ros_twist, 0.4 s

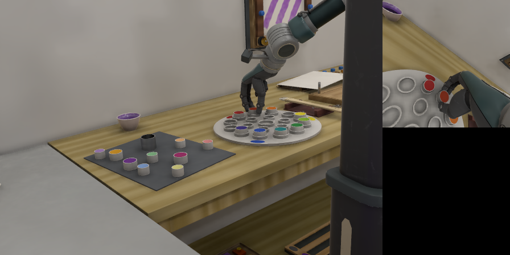R 545 -197 31, 0 0 -100, 100 9 0, 25, tips 16 27 124, 24 67 126, 6 67 125, -10 43 56, -22 42 51. Base. Camera -471 439 372, 87 -37 -31, -41 -91 -7

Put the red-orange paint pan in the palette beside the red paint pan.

twist: {linear: {x: 0.000, y: 0.000, z: 0.006}, angular: {x: 0.00, y: 0.00, z: 0.00}}
gripper: {position: 0.032}
thumb: {thumb_x: 0.000, thumb_y: -0.017, thumb_z: 0.002}
index: {index_x: 0.000, index_y: 0.016, index_z: 0.002}
middle: {middle_x: 0.000, middle_y: 0.013, middle_z: 0.003}
ring: {ring_x: 0.000, ring_y: 0.000, ring_z: 0.000}
little: {little_x: 0.000, little_y: 0.000, little_z: 0.000}
cmd_vel: {linear: {x: 0.000, y: 0.000}, angular: {z: 0.000}}
